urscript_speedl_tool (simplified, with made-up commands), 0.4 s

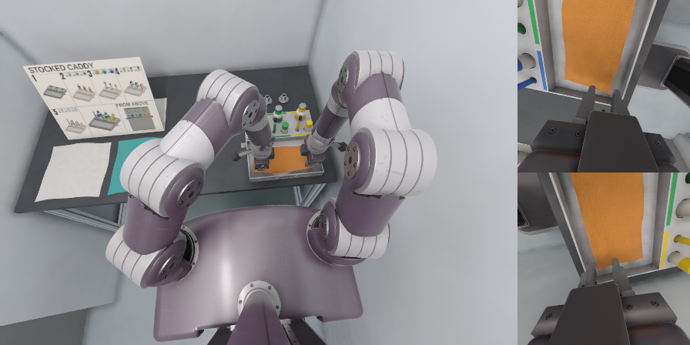R 191 777 403, -2 99 11, -10 -11 99, 31. L 5 778 383, -1 99 11, 9 11 -99, 31. Base. Head -6 66. Camera 854, 0 91 41, 100 0 0

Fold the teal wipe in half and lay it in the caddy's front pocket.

right: speedl(in_tool([0.009, 0.018, -0.056, 0.20, 0.00, 0.00]), a=5)
right: rq_move(163)
left: speedl(in_tool([-0.010, -0.020, -0.056, -0.21, 0.00, -0.02]), a=5)
left: rq_move(162)
set_base([0.000, 0.000, 0.000])
set_head([0.00, 0.00])
